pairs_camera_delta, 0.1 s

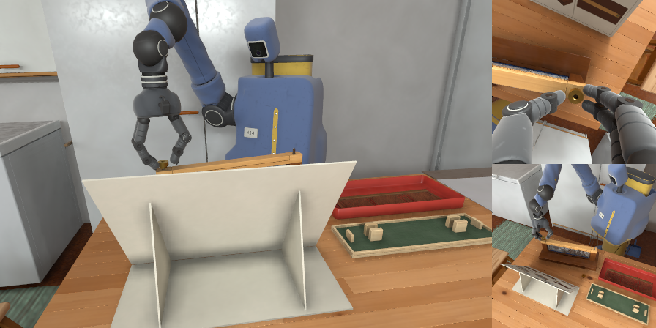R -211 -15 776, 2 94 34, -90 16 -40, 30, tips 0 -27 176, 15 25 178, -15 26 178. Base. Camera 1283, -2 -94 -33

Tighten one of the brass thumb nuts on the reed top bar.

position x=-1 y=+0 z=+0 rotation rx=+0.0 ry=-1.9 rz=-0.8 grip=-7 thumb thumb_x=+0 thumb_y=+3 thumb_z=+0 index index_x=+0 index_y=-3 index_z=+0 middle middle_x=+0 middle_y=-4 middle_z=+0 | base forward=+0 left=+0 turn_left=+0.0
